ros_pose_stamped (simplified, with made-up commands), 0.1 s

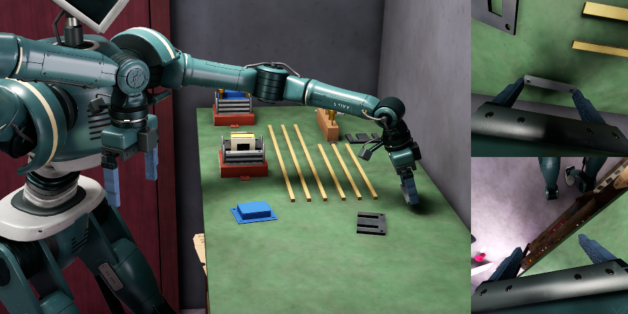R 292 -198 1051, 0 0 -100, 0 100 0, 110. L 646 460 837, 29 13 -95, -43 90 0, 95. Base. Camera 986 -1203 1623, -40 83 -39, 90 44 0
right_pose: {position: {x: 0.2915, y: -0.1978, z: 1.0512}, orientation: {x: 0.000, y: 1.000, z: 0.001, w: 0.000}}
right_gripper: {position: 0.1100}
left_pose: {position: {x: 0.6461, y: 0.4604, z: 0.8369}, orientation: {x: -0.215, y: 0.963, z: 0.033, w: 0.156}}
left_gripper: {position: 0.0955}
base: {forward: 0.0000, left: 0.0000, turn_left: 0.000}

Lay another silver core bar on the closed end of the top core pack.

right_pose: {position: {x: 0.2912, y: -0.1976, z: 1.0515}, orientation: {x: 0.000, y: 1.000, z: 0.001, w: 0.000}}
left_pose: {position: {x: 0.6197, y: 0.4647, z: 0.8789}, orientation: {x: -0.259, y: 0.952, z: 0.041, w: 0.155}}
left_gripper: {position: 0.0828}
base: {forward: -0.0001, left: 0.0002, turn_left: 0.000}
